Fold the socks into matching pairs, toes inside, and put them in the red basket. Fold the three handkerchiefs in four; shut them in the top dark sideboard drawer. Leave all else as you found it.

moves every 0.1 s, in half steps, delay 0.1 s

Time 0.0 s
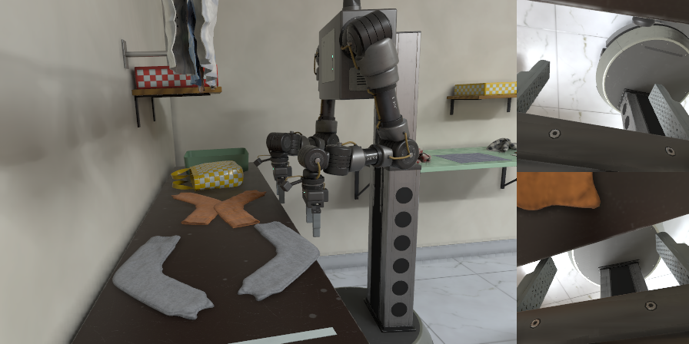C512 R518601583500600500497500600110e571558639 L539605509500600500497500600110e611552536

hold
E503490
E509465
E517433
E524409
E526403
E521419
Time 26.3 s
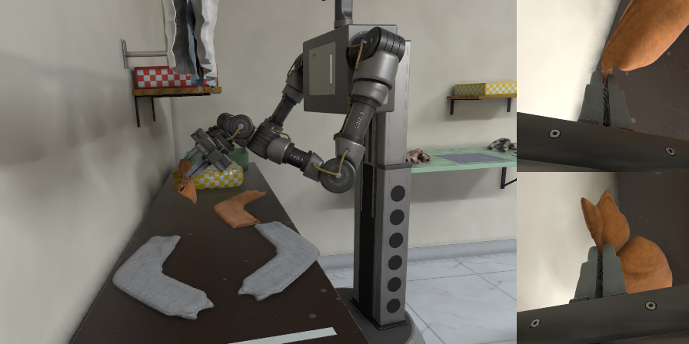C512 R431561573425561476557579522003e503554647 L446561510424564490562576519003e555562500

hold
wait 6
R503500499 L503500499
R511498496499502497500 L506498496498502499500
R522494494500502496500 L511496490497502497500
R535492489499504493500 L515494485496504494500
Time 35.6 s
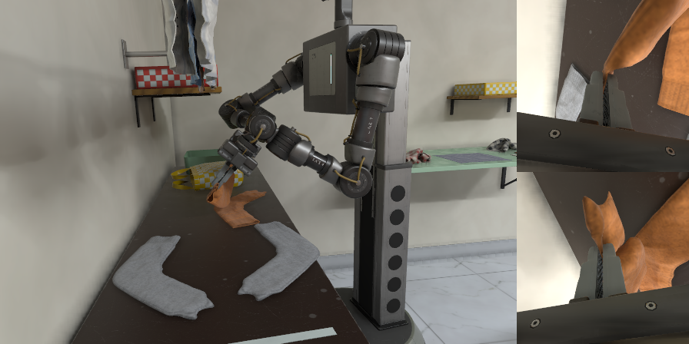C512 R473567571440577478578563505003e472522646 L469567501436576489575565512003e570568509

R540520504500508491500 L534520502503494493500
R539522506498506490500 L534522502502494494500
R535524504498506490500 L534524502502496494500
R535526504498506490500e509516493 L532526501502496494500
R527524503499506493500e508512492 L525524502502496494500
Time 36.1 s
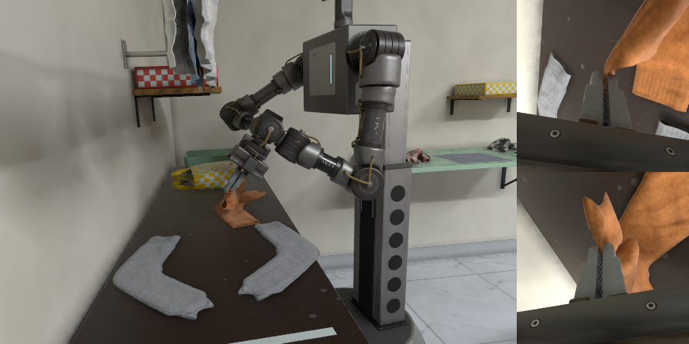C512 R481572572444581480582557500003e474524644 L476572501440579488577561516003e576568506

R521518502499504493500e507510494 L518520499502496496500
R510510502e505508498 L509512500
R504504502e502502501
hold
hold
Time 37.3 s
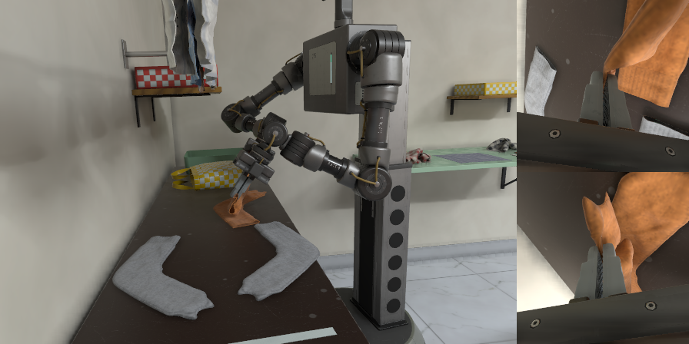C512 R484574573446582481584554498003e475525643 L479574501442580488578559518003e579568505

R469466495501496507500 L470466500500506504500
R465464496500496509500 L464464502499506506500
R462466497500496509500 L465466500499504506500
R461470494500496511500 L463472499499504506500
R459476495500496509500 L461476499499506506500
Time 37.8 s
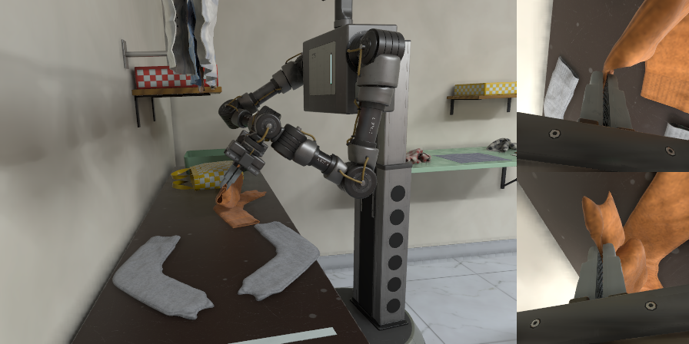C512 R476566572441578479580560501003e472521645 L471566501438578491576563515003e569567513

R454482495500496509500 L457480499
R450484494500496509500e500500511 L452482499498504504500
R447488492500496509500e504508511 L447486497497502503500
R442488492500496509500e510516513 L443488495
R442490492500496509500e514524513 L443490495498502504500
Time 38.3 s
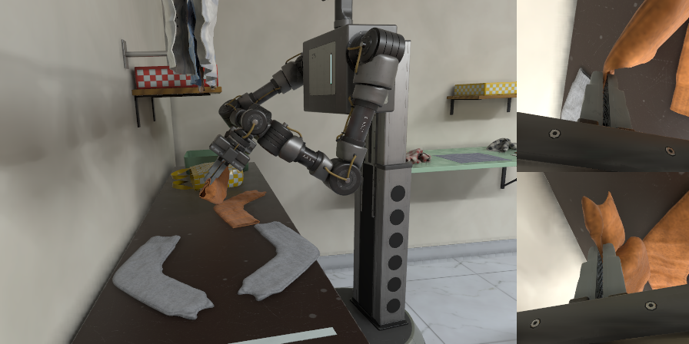C512 R463562570437574478576565504003e473523648 L459563500435576491575565512003e558564512

R444490493500496511500e516524509 L448490499
R456494496500496511500e513520506 L458492501497502503500
R470496498500496509500e508512506 L472496499
R492508499501500503500 L494508498
R511520500501502494500 L512520498502500501500
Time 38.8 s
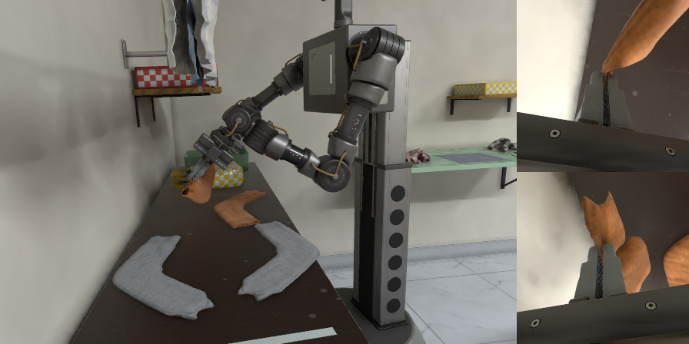C512 R454562569433570476571570506003e476527649 L450562500434575491574567510003e552562510

R527534503500504489500 L526534500503498499500
R534540506498504488500 L532542501
R537540505498506490500 L535540500502498496500
R537538505498506488500 L535538500502496494500
R537534505498506488500 L533534499501494494500
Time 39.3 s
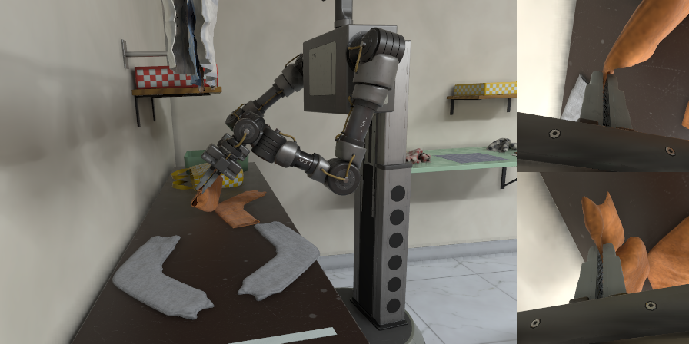C512 R462571570439576478577563503003e480532649 L457571500436576491575565513003e561565512

R537534505498508488500 L535534500500494496500
R538532503498508488500 L535532500500496496500
R538534503498508488500 L536534502502496494500
R537534505498508488500e509512493 L534532502502496494500
R536532507498508490500 L536534502502494494500
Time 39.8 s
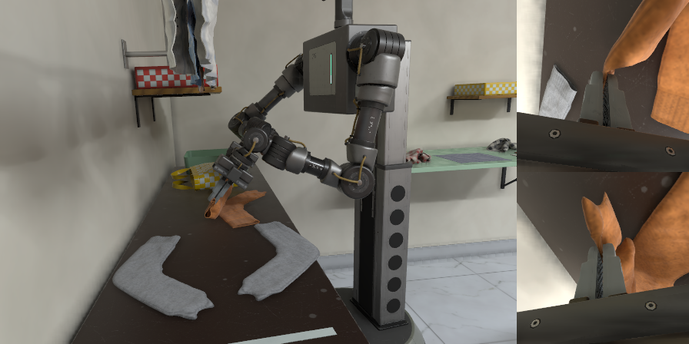C512 R471579571445581481583556496003e482536648 L466579500440579489577561516003e570567507

R536532507498508490500 L535532500502494494500
R537532505500508491500 L536534498501494494500
R537532505500510489500 L536532502502496494500
R537532505500508491500 L537532501502496494500
R531526505500508491500 L530526502502496494500
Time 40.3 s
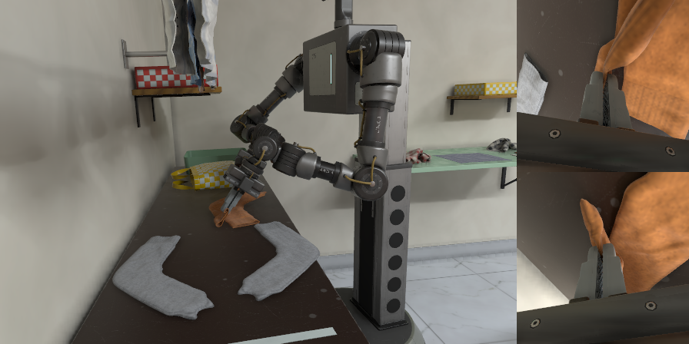C512 R480587573450585484587549489003e485539646 L475587500444582488579557521003e579568503

R523518503499506493500 L521518502
R513510501 L511510500501498498500
hold
hold
hold
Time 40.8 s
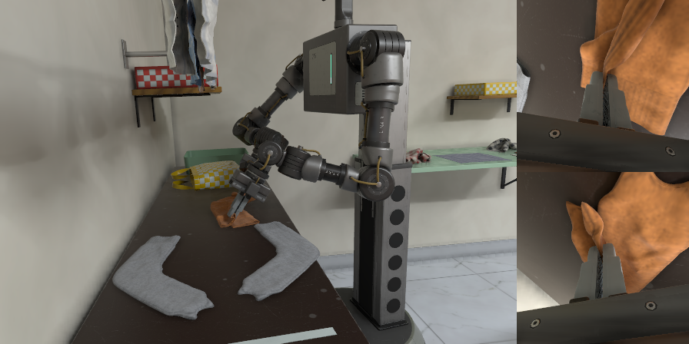C512 R483590573453587485588546487003e487541646 L478590500445583487580556523003e581568502

hold
hold
R506500501 L506500501500498500500
R513502501499502497500 L514502504
R522504499500504496500 L522504505501496498500
R529504497499506493500 L528504506501494498500
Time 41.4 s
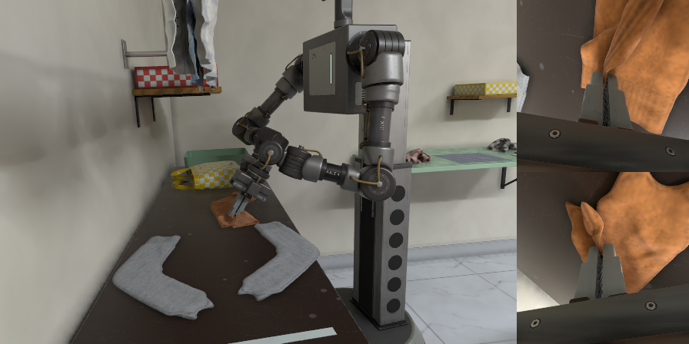C512 R484590573453587485588545486003e487541645 L479590501446583487580556523003e583568498

R532502496499506493500 L533504505501494498500
R532502496500506491500e498498484 L533504505503494497500
R534502497500506491500 L534504508503494497500
R534502497500506491500 L532502507502494496500
R529502497501504492500 L527500503499496497500
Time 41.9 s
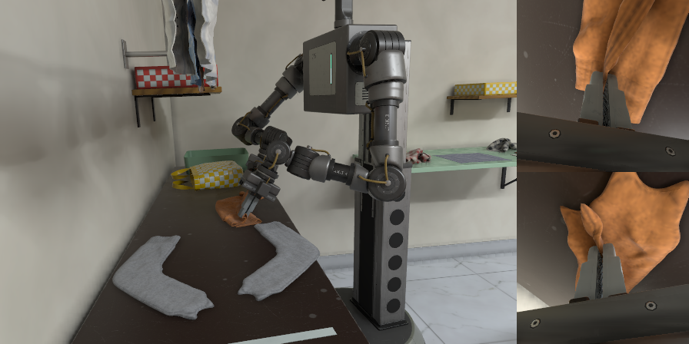C512 R491591572458590486590540482003e486540642 L486591502448584486579554528003e587566491

R519500495501502494500 L520500504501496498500
R512500498
L504500502
hold
hold
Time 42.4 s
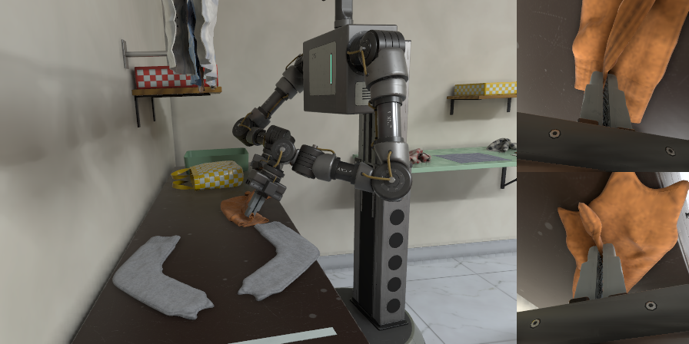C512 R496591572461591487591536480003e487541640 L490591503449585484579553530003e588564484

hold
R506496496501500498500 L506496501e498496490
R511492494500500496500 L512492503
R517490492499500493500 L515490505
R517490492 L515492505
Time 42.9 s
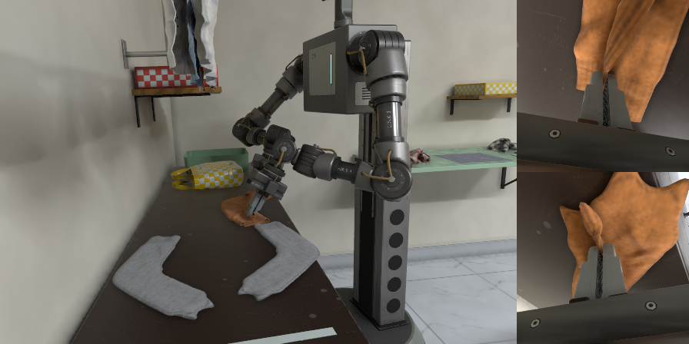C512 R497590571463592487592534480003e487541639 L492590503449584484579553530003e588562480

L511494505
R503496497
hold
hold
hold
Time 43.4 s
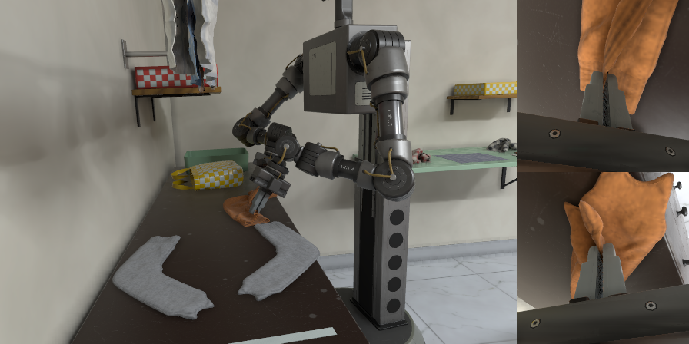C512 R499589570464592487592533480003e487541638 L494589504449585484579553530003e588562478

R500500500500500500529 L501500498500500500529
hold
L500500500
hold
hold
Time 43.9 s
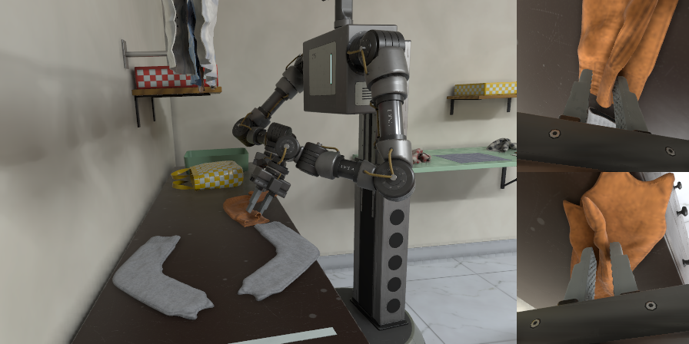C512 R499589570464592487592533480031e487541638 L494589504449585484579553530032e588562478

hold
hold
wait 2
R504490502503494499500 L504488502502500496500
R507478505505486498500 L508478501503500493500
R508468508508478497500 L513470499504498491500
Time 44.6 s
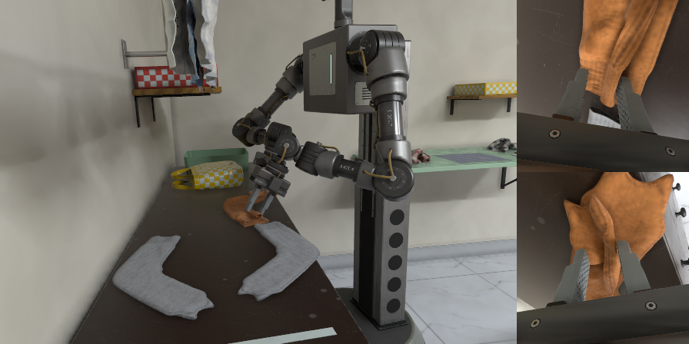C512 R499588570465593487593533483032e487541638 L494588504450585485580552531032e588562480

R504466511510472498500e486484503 L516468498506496492500
R501470513511468500500e483482504 L516468494508494492500
R499474517512468503500e483482510 L513472490511490496500
R498478521511468505500e487484516 L511476485510488498500
R496478524511468505500 L512480483509486500500
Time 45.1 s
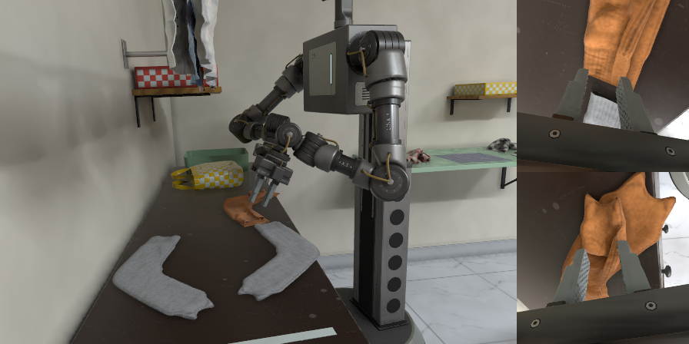C512 R500580574468594487594533509032e483537639 L497580502456589488581545538032e588566488

R495480526511468505500 L511482481511488500500
R494484530511468505500 L511484479511488500500
R492486534511466505500 L509484474511488500500
R490488537512468503500 L508488471509488500500
R490490539512468503500e490484537 L507490468509488500500
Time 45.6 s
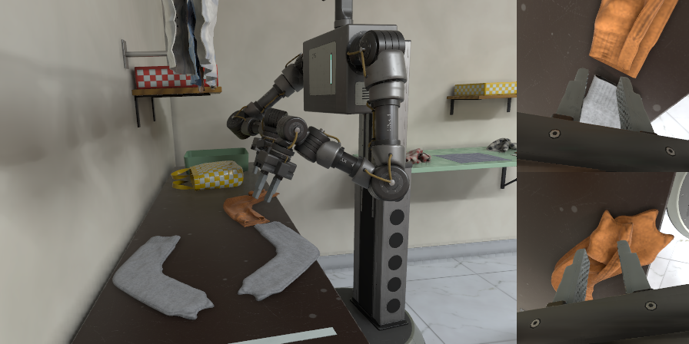C512 R499576581468594487586535538032e481534646 L500576497457590492576541550032e588566492

R489492541511470505500 L508494466509488500500
R490496537509474504500 L506496470509488500500
R492498529507480503500 L505498478507492499500
L502498486
R498500506 L501500494500498500500
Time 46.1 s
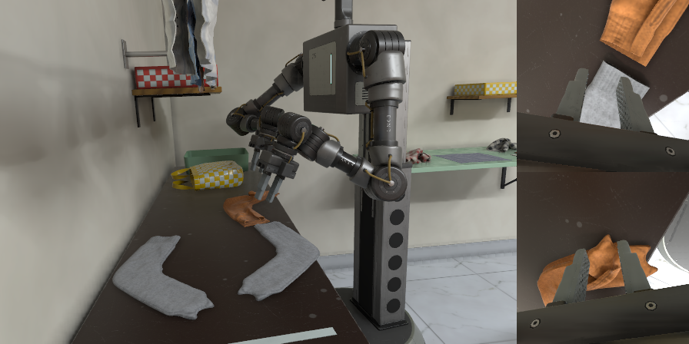C512 R496575590468594487574533559032e479530656 L502575490458591495572537559032e587567496

R500500500500500500500
hold
hold
hold
hold
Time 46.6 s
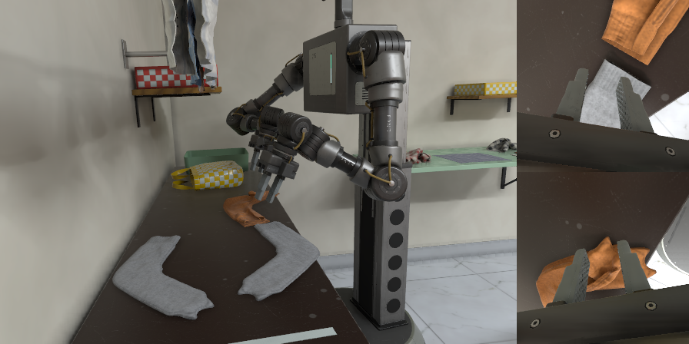C512 R496575590468594487574533559032e479530657 L502575490458591494571537560032e587567495

R500500500
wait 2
L500500500
R499502502e502496501 Le504494502
Re506492502 Le508486508
Re511490505 L500502500e511480516
Re517490507 Le512474523
Re519488506 Le513470530
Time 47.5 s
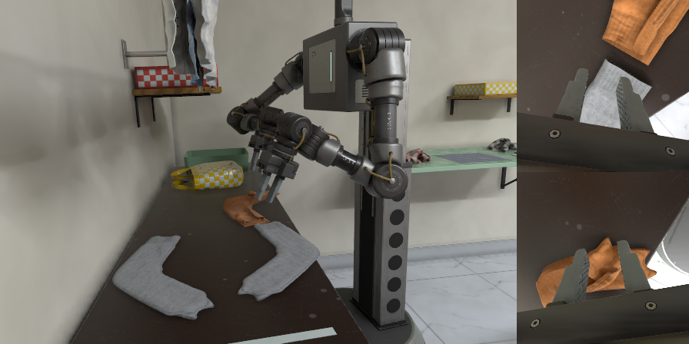C512 R496575590468594487574533559032e481529658 L502575490458591495571537560032e589564498

Re523484508 Le512466538
Re525484507 Le511464544
Re528486506 Le507462549
Re529486504 Le503462554
Re531488505 L500500500e500462556
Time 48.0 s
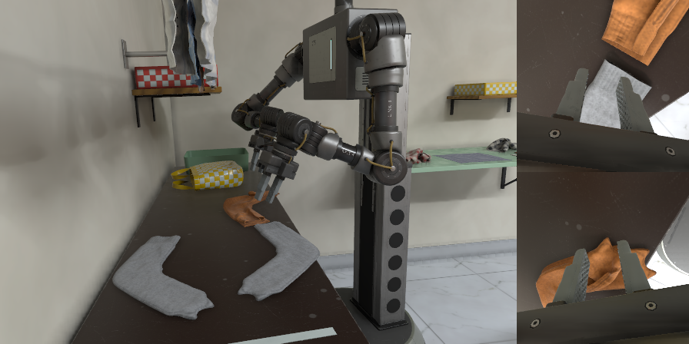C512 R496575590468594487574533559032e488525659 L502575490458591495571537560032e591555509

Re529490504 Le495464557
R501498498e527492503 L500498500e493468551
Re522494501 Le493476541
Le496482529
hold
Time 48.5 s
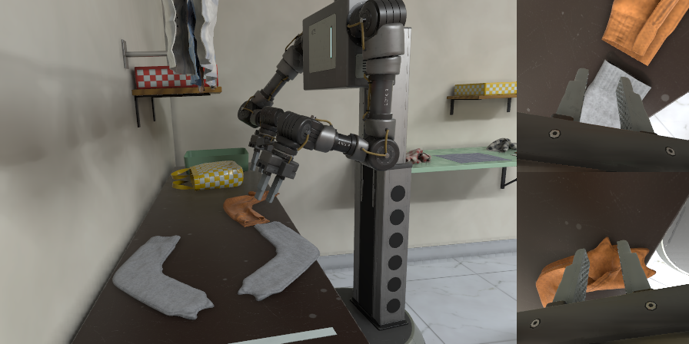C512 R496575590468594487574533559032e493523660 L501575490458590495571537560032e589548520

hold
hold
hold
R505506493502496496516
R512514483504490491500e542534490
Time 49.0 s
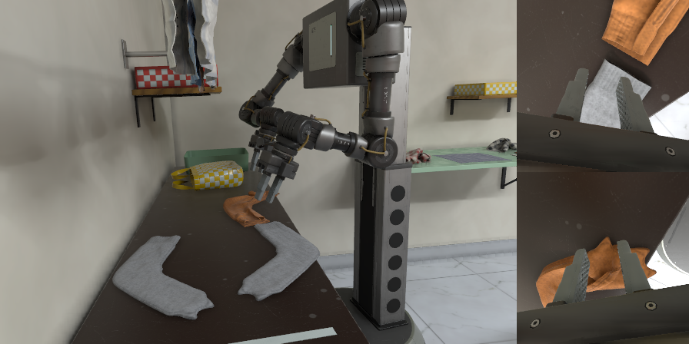C512 R496575590468594487574533559032e494523660 L502575490458591494571537560032e589548522

R521526472507484483500e566554478
R526532465509480480500e580560467
R529536463510480476500e582556457
R528534464511480479500e576546455
R526530470510482482500e563536460
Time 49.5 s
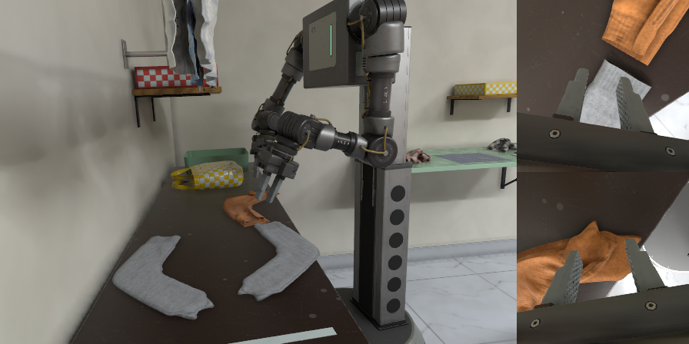C512 R502582582486599490568517571048e513537651 L502575490458591494571537560032e589547522

R518522477506486487500
R509512489503492493500
hold
R500500500500500500500
hold
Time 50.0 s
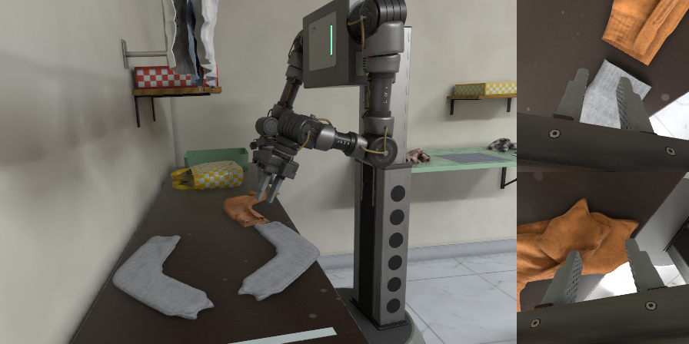C512 R505586578494600494563508577048e519540647 L501575490458591494571537560032e589547522

hold
R499508497500500500504
R499516497e530512496
R499520497e542516494
R498518499e539514495
R498512499e524508495
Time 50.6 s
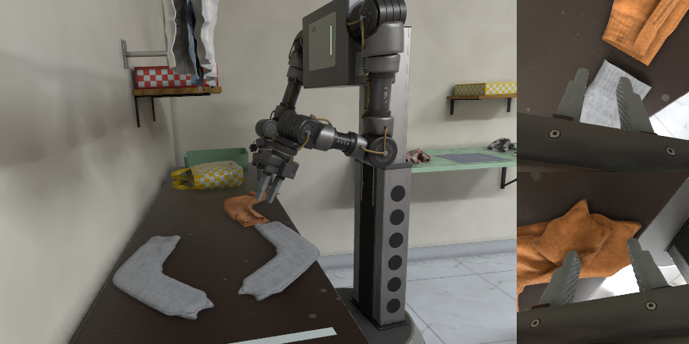C512 R505589578495600494563508577052e523542646 L501575490458591494571537560032e589547522

R500506500e510502498
hold
hold
hold
R500502500
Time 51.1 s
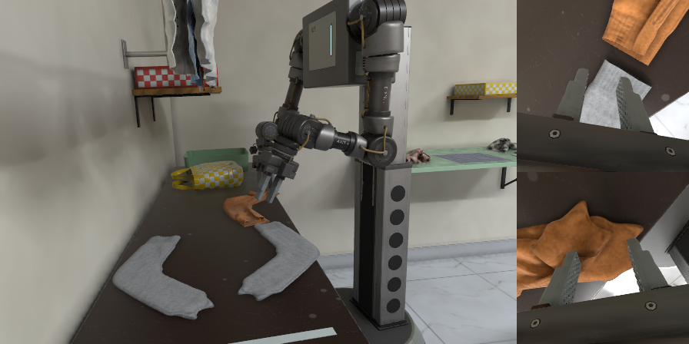C512 R505590578495600494563508577052e527543645 L501575490458591494571537560032e589547522

R500504500
R500508500e522508499
R500510500e529510499
R500512500e531510498
R500512500e525506498
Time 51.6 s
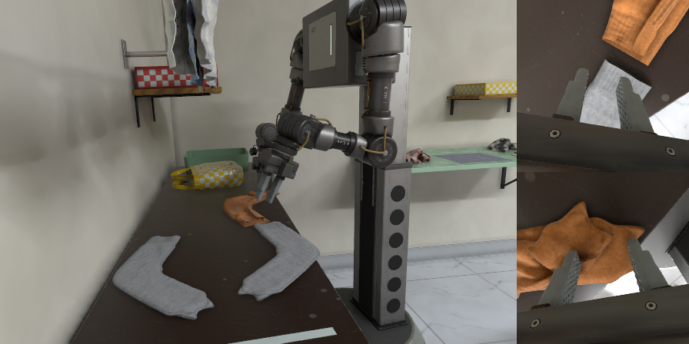C512 R505592578495600494563508577052e531544645 L502575490458591494571537560032e589547522

R500510500e522506499
R500506500e518504499
hold
hold
hold
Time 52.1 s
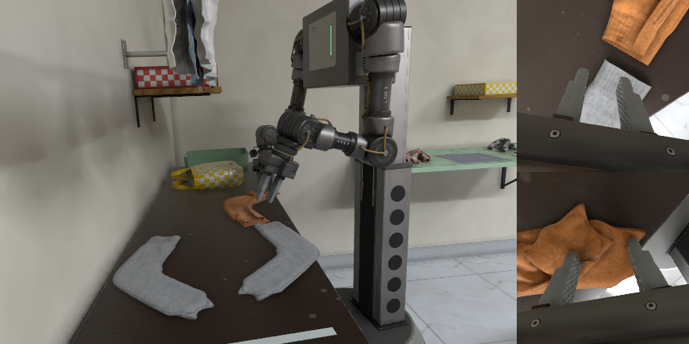C512 R504594578495600494563508577052e535545644 L502575490458591494571537560032e589547522

hold
R500504500
R500506500
R502506501
hold
hold
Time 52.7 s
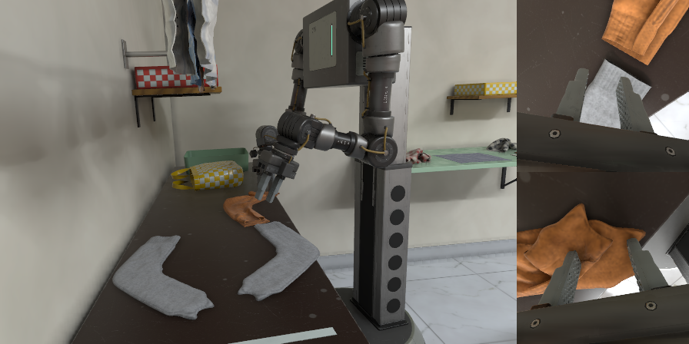C512 R505594578494600494563508577052e535545644 L502575490458590494571537560032e589547522

L500500500
R500506500500500500497
hold
hold
R499506502497500501497
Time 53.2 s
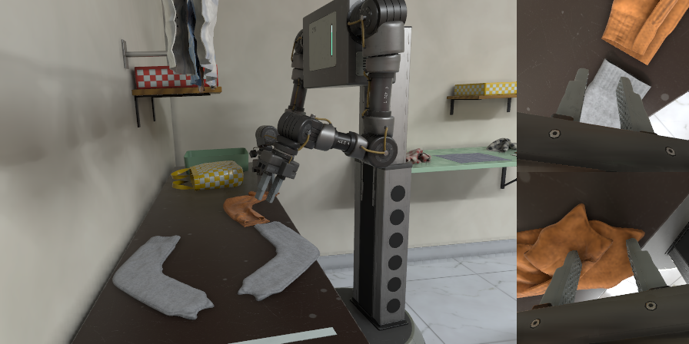C512 R505594578495600494563508577049e535545644 L502575490458590494571537560032e589547522

hold
R500506500497500501497
hold
R500506500500500500497
hold
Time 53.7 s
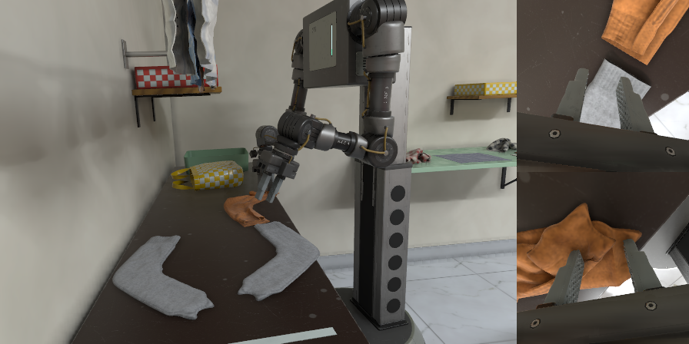C512 R505594578495600494563508577042e535545644 L502575490458590494571537560032e589547522

R500506500500500500497
hold
R501504503499500502497
hold
R500504500500500500497
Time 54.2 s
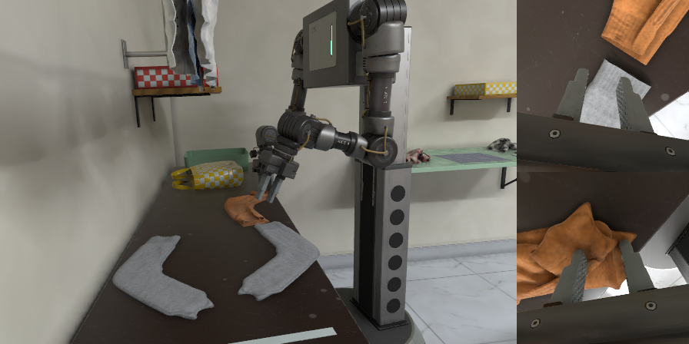C512 R504594578494600494563509577036e535545644 L502575490458590494571537560032e589547522

hold
R500504500500500500497
hold
R501504503500500500497
hold
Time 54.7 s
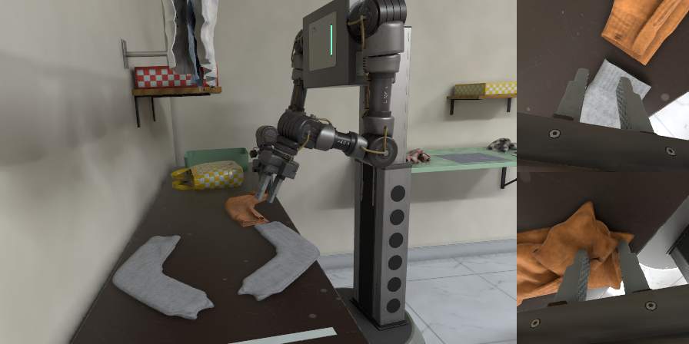C512 R504594578494600494563509577028e535545644 L502575490458590494571537560032e589547522

R501504503500500500497
hold
R501504503500500500497
hold
R502504501501500498497
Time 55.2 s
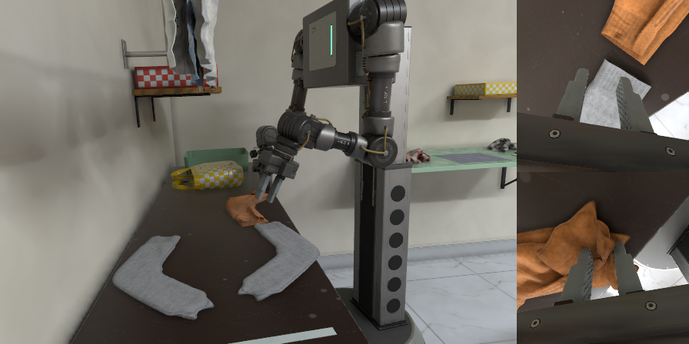C512 R504594578494600493563509577023e536545644 L502575490458590494571537560032e589547522

hold
R501504503501500498497
hold
R501504503500500500497
hold
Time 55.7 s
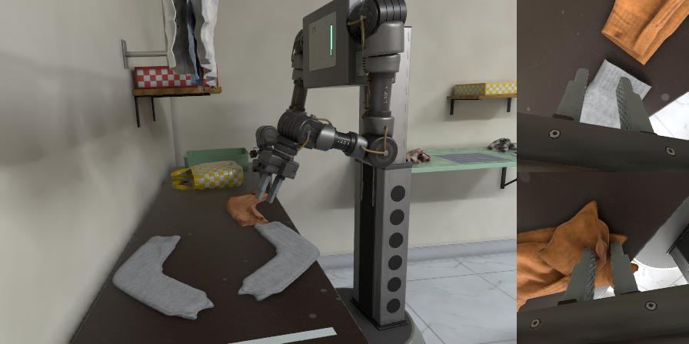C512 R504594578494600493563509577015e536545644 L502575490458591494571537560032e589547522

R501504503502500501497
hold
R499504502501500498497
R502506501501500498500
R502506501501500498497
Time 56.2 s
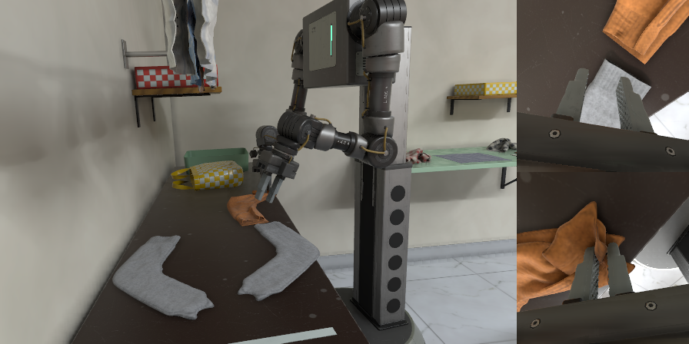C512 R504594578494600493563509577011e536546644 L502575490458590494571537560032e589547522

R501504503
hold
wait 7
R499506502502500501497
Re520504504
Re534506506
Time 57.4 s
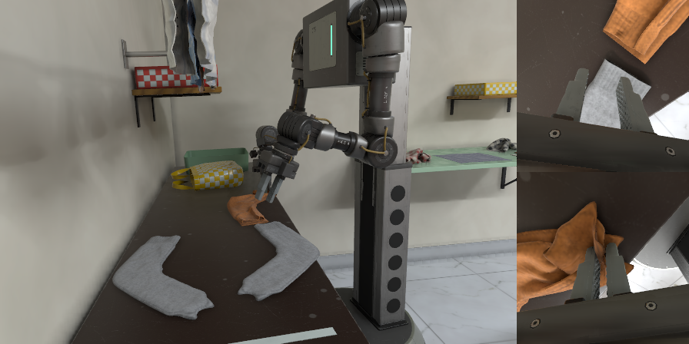C512 R504594577494600493563509577009e536545644 L502575490458590494571537560032e589547522

Re541506507
Re540506504
R501506503500502500497e536504502
R501504503500500500504e534504502
R500500500502500501500e519502502
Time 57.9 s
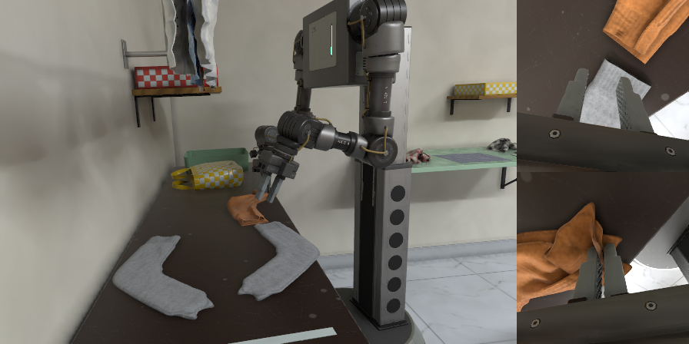C512 R504594577494600493563509577005e544547645 L502575490458590494571537560032e589547522

R499492497504498502500
R495480491505498504504
R491470485506496507500
R488466482507496509500
R487466479507496509500
